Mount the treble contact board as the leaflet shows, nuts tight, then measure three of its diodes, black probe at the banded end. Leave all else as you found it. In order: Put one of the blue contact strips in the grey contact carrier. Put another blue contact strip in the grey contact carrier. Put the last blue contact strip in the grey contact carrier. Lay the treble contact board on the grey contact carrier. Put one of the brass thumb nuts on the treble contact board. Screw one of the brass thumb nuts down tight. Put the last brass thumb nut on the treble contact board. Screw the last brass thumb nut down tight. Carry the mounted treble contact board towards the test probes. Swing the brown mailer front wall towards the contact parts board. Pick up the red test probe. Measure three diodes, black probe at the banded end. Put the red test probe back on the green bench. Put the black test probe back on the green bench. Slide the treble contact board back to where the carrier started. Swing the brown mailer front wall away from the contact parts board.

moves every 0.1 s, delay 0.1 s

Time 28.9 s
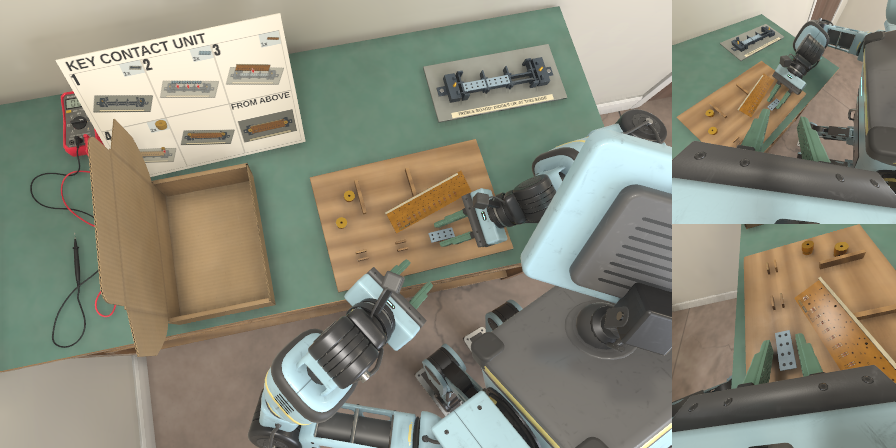C576 R561751309429567481475500597033e664733360 L538693280557561554569500428040e480725219

hold
hold
R500499500500500500497
R500494500
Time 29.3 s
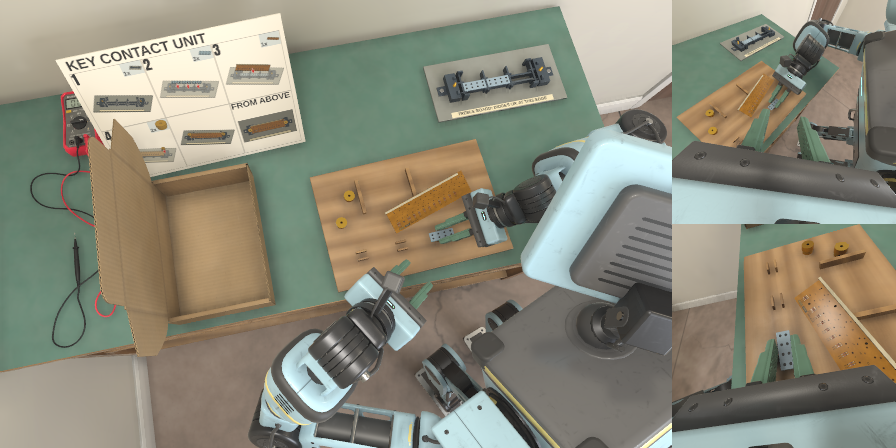C576 R561751309429567481475500597019e664733360 L538693280557561554569500428040e480725219

R500489500500500500491e496489503
R500488500
R500489500500500500503
hold
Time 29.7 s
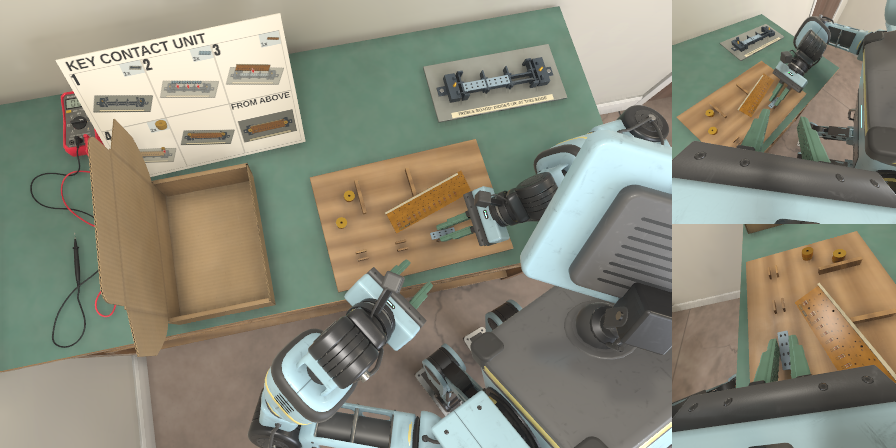C576 R561747309429568482475500597014e663730361 L538693280557561554569500428040e480725220

hold
hold
R501489503
R504478507
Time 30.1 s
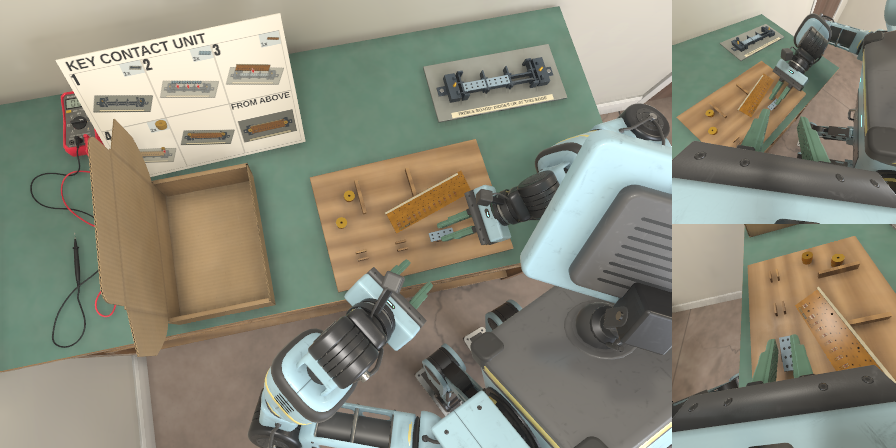C576 R561746309429567482475500597018e662729361 L538693280557561554569500428040e480725220

R509474517
R514475529500499499500
R519479540
R523484548499499500500
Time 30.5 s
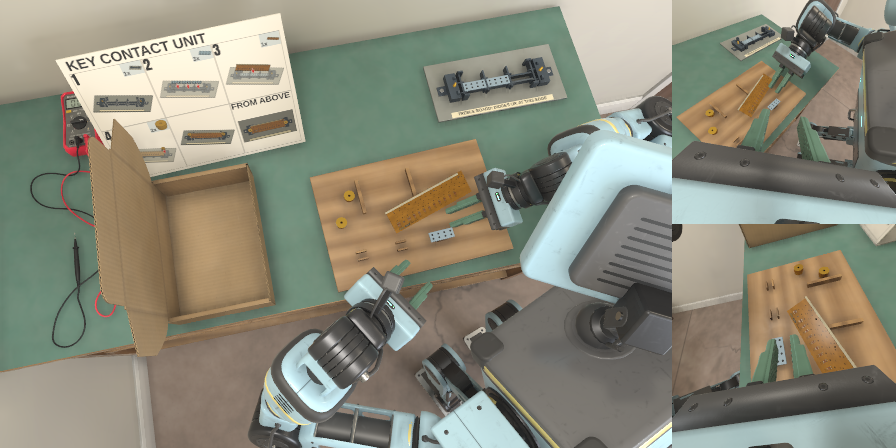C576 R566734319429568481474500597018e672722362 L538693280557561554569500428040e480725220

R526489553499499500500
R527493554500499499500e538494493
R528496554500499499500e534494492
R529497553
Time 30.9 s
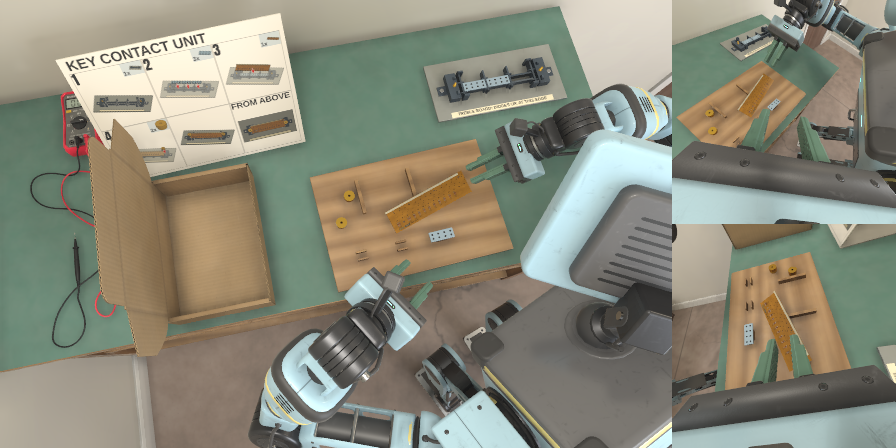C576 R575730339430568480473501596018e686720361 L538693280557561554569500428040e480725220

R531500552500500500500
R532502552500501501500
R533503552501502501500
R533504552501502501500
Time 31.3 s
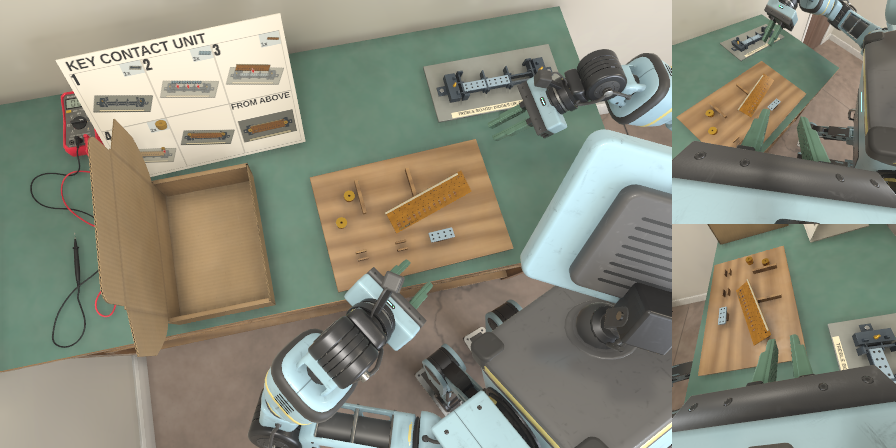C576 R588730363429568479473501596018e697719357 L538693280557561554569500428040e480725219

R532503551500502502500
R531503552500503502500
R530504551500503501500
R527508548500502501500
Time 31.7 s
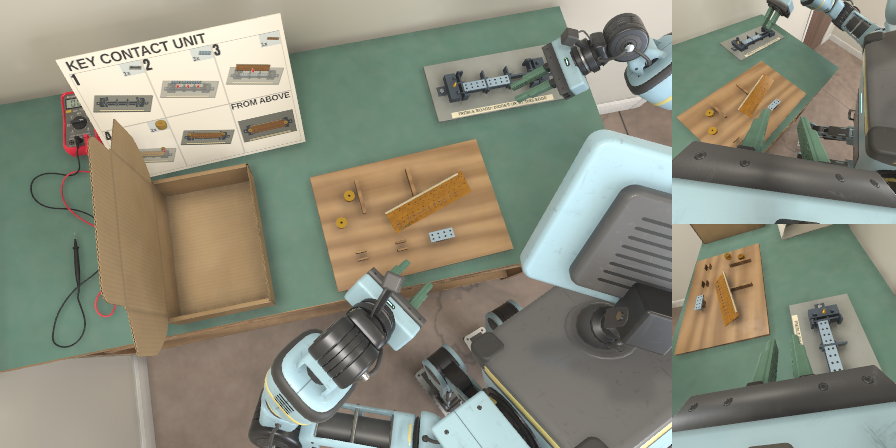C576 R604731389426565483477500597018e702720355 L538693280557561554569500428040e480725219

R522515540500502501500
R517521531e495503502
R509522519500501500500e497503501
R503519509
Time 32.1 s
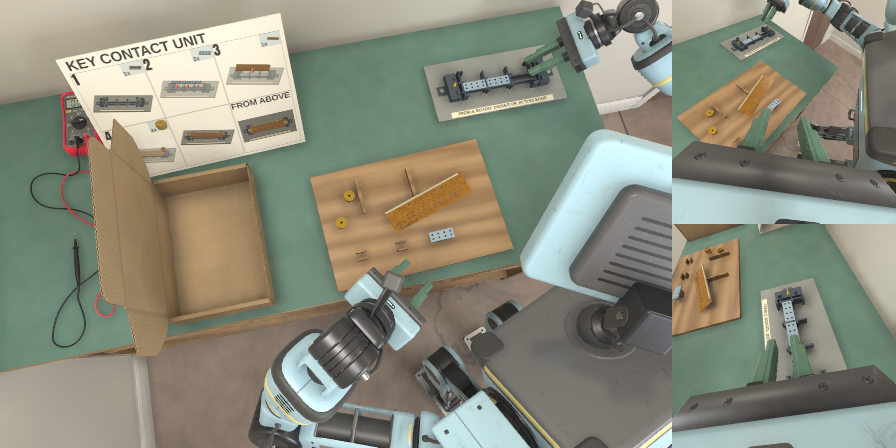C576 R613737404425564483479501598018e700721355 L538693280557561555569500428040e480725220

R501513502
hold
R500500500
hold
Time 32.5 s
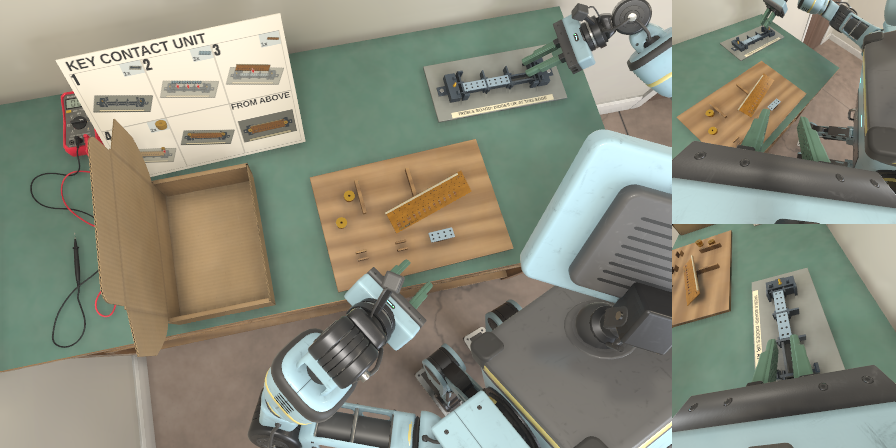C576 R613742407425564484479500598018e700722355 L538693280557561554569500428040e480725220

R499499499
R495494492
R490489484500500500517
R484489474
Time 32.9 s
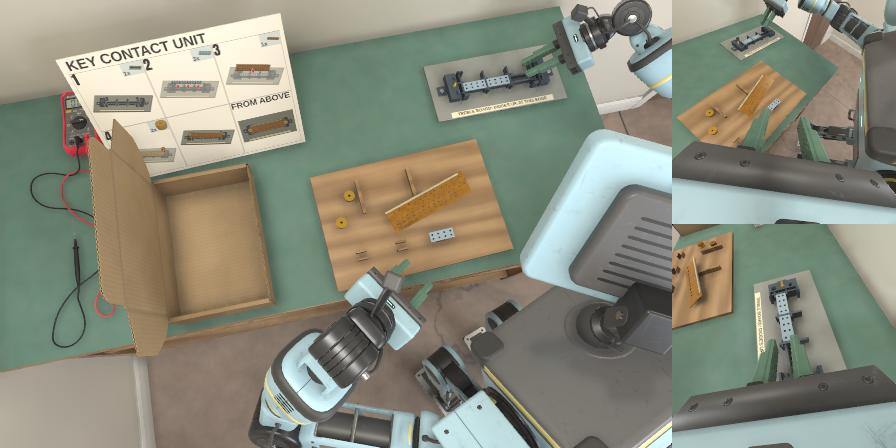C576 R612741404425564484479500598019e701722355 L538693280557561554569500428040e480725220

R479492465
R473493457499499501500
R469494451498499501500
R467495449497499500500
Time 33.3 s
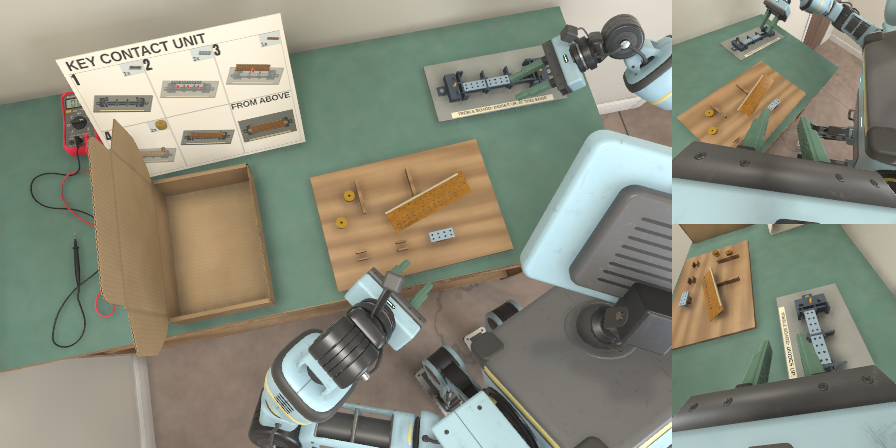C576 R602737387425564483479501598035e704722354 L538693280557561554569500428040e480725220

R467496448497499500500
R466497448497499499500e488499506
R466498447496498499500e481498509
R467499447496498499500
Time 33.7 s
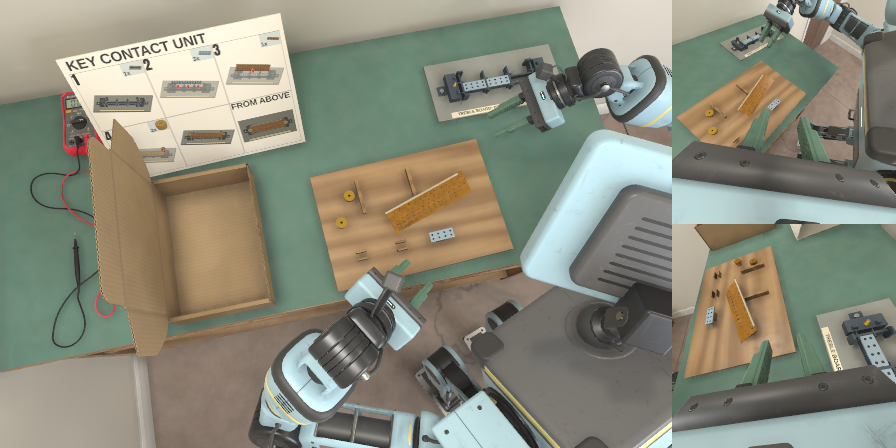C576 R587735364426564479478506597035e700722355 L538693280557561554569500428040e480725220

R470501446498499498500
R471502445
R473503445502499499500
R475504446503499499500
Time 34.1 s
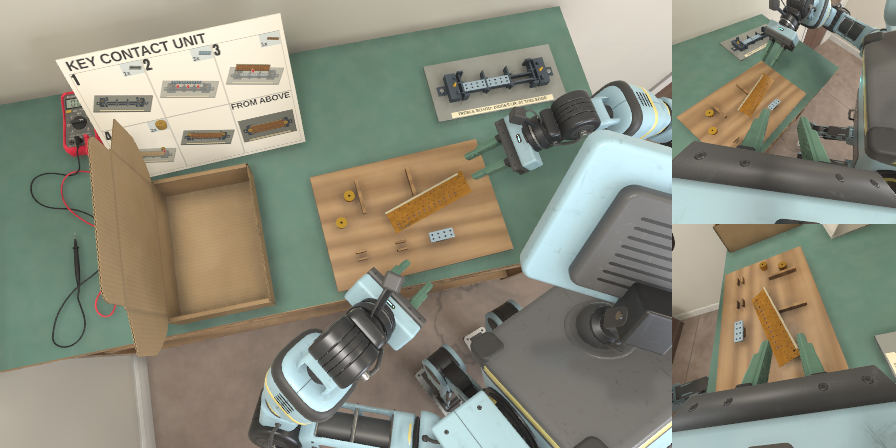C576 R574736340428565477476508597035e689723359 L538693280557561554569500428040e480725220

R477504448504499499500
R480504453504499499500
R483504461503500499500e464498504
R488505471502500500500
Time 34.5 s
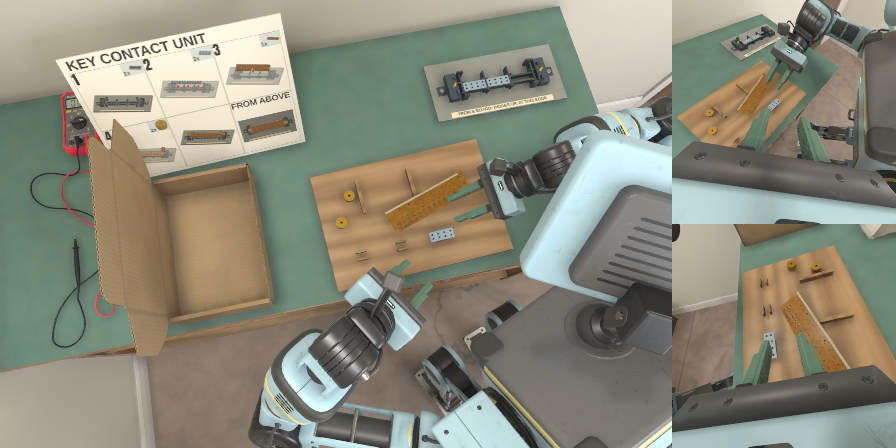C576 R564738316429568480475502597035e668724362 L538693280557561554569500428040e480725220

R492504479502499500500
R496503489
R499501497501500500500
R500500500
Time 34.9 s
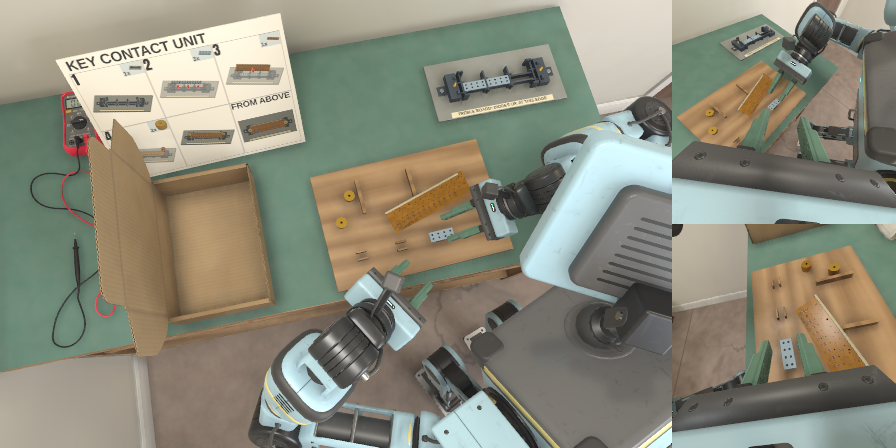C576 R562739310429568481475500597035e662724362 L538693280557561554569500428040e480725220

hold
R500502500
R499509500
R498516499
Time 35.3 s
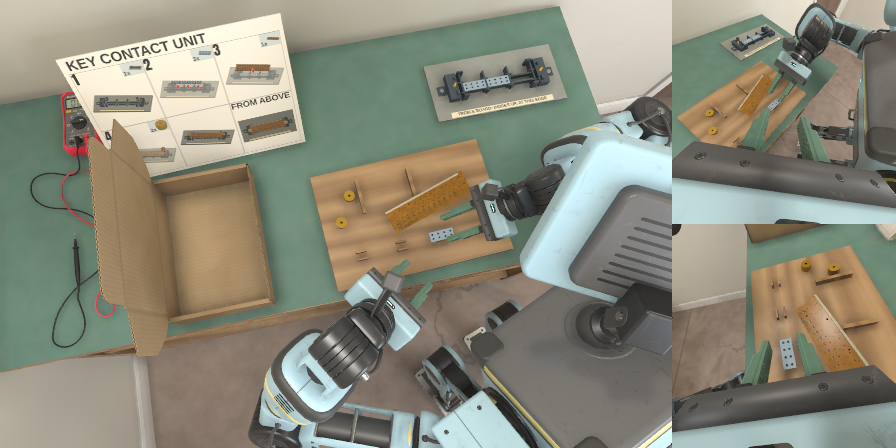C576 R562740310429568482475500597035e662724362 L538693280557561554569500428040e480725220

R497520498
R498520498499501500500
R499517499
R500513499
